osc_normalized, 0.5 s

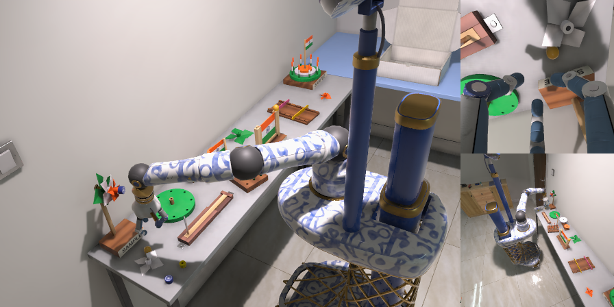R 543 407 103, 20 -5 -98, 78 61 13, 42, tips 0 -29 147, 25 15 147, -25 14 147. Base. Camera -331 1031 1106, 50 -64 -59, -83 -55 -11

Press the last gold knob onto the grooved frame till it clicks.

[0.009, 0.117, -0.196, -0.005, 0.002, 0.008, 0.42, 0.000, 0.000, 0.000, 0.000, 0.000, 0.000, 0.000, 0.000, 0.000, 0.000, 0.000, 0.000]
